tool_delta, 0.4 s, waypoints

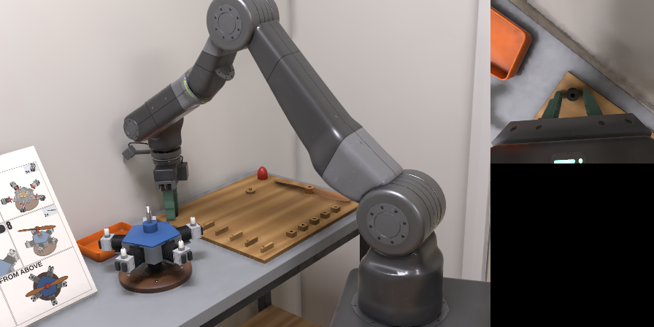R -206 580 1352, 0 100 0, 3 0 100, 41. Base. Camera 1424, -2 33 94, 100 6 0

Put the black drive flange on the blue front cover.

R500500501500500500460 B500500500
